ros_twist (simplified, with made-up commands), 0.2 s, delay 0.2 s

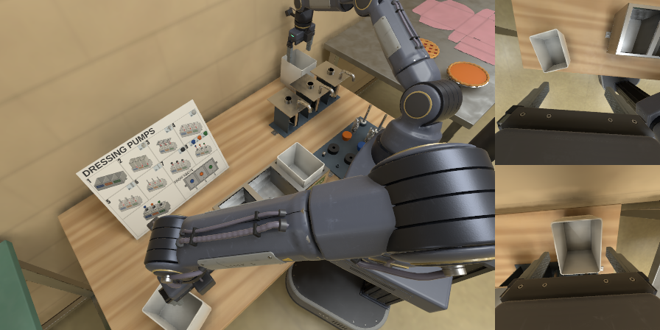R 557 -541 156, 0 0 -100, -34 -94 0, 110. L 358 447 303, 0 0 -100, -34 -94 0, 110. Base. Camera 194 491 906, 31 -46 -83, -87 -49 -5

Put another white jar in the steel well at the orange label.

right_twist: {linear: {x: -0.001, y: -0.003, z: -0.084}, angular: {x: 0.00, y: 0.00, z: 0.00}}
right_gripper: {position: 0.110}
left_twist: {linear: {x: 0.000, y: 0.000, z: 0.000}, angular: {x: 0.00, y: 0.00, z: 0.00}}
left_gripper: {position: 0.110}
cmd_vel: {linear: {x: 0.000, y: 0.000}, angular: {z: 0.00}}
